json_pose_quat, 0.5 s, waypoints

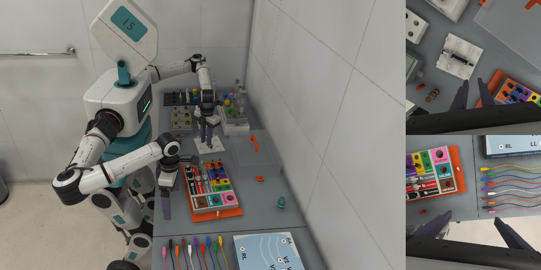R 339 -380 167, 0 0 -100, 0 -100 0, 128. L 405 110 86, 0 0 -100, 83 -56 0, 28. Base. Camera 534 -1110 994, -10 81 -58, 99 13 2
{"right": {"position": [0.339, -0.380, 0.167], "rotation": [0.001, -1.000, 0.000, 0.000], "gripper": 0.128}, "left": {"position": [0.405, 0.110, 0.086], "rotation": [0.003, 0.883, 0.469, 0.000], "gripper": 0.028}, "base": [0.000, 0.000, 0.000]}

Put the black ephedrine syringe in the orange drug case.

{"right": {"position": [0.340, -0.379, 0.168]}, "left": {"position": [0.411, 0.167, 0.069], "rotation": [0.001, 0.681, 0.732, 0.000]}}
